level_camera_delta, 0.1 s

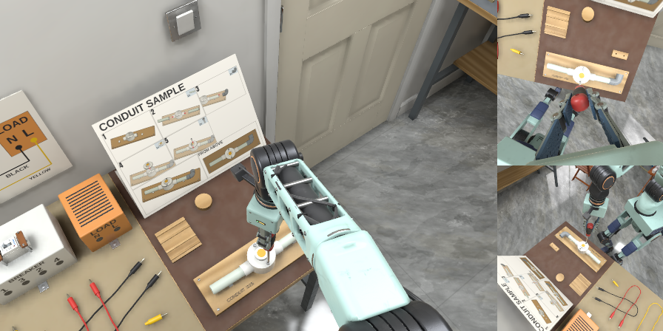R 24 850 380, -2 100 2, 45 -1 89, 32. Camera 1082, -2 84 55, 100 2 0

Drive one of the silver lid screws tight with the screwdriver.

R499494499499499501495
